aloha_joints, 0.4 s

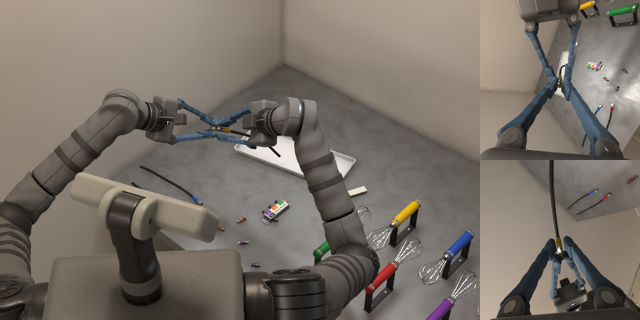R joints 44 26 -16 102 -146 96 86, 658 -130 279, 53 65 -55, -77 9 -64, 17. L joints 67 18 -53 90 90 -72 128, 648 -97 297, 37 -75 -55, -57 28 -77, 8. Camera -781 -170 1515, 73 0 -68, -3 -100 -4
[1.162, 0.317, -0.919, 1.579, 1.565, -1.252, 2.229, 0.06, 0.771, 0.452, -0.287, 1.781, -2.549, 1.680, 1.493, 0.14]

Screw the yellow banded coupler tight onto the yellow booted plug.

[1.159, 0.318, -0.917, 1.581, 1.561, -1.246, 2.195, 0.00, 0.771, 0.454, -0.290, 1.782, -2.546, 1.676, 1.496, 0.00]
